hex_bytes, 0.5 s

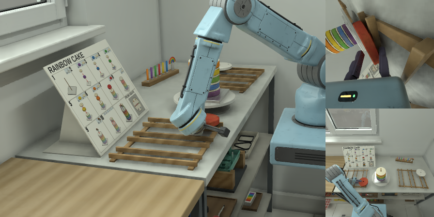R 86 548 1437, 21 50 84, -13 87 -48, 37. Base. Camera 570, -2 31 95, 100 5 0

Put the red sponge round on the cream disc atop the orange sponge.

7FE7477C2B0C7DE8357BB800800800
